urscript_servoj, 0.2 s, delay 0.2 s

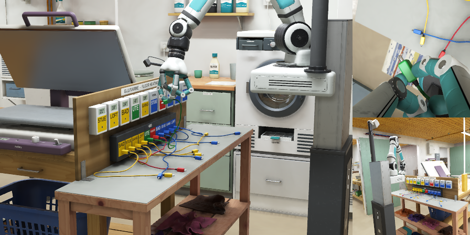R joints -32 18 125 33 28 127, 433 309 270, 5 33 -94, -53 -79 -31, 39, tips 0 28 100, 12 -2 143, 16 22 108, -16 22 108, -12 -2 143. Torso joints 831. Base. Camera -346 2102 562, 38 -91 -18, -92 -38 0
servoj([-0.5583, 0.3150, 2.1758, 0.5729, 0.4873, 2.2081])
rq_move(192)
set_thumb([0.000, 0.028, 0.100])
set_index([0.012, -0.002, 0.143])
set_middle([0.016, 0.022, 0.108])
set_ring([-0.016, 0.022, 0.108])
set_little([-0.012, -0.002, 0.143])
set_torso([0.831])
set_base([0.000, 0.000, 0.0000])

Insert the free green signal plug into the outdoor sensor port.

servoj([-0.3598, 0.2164, 2.3788, 0.8665, 0.3904, 2.0283])
rq_move(193)
set_index([-0.005, -0.002, 0.132])
set_little([0.005, -0.001, 0.132])
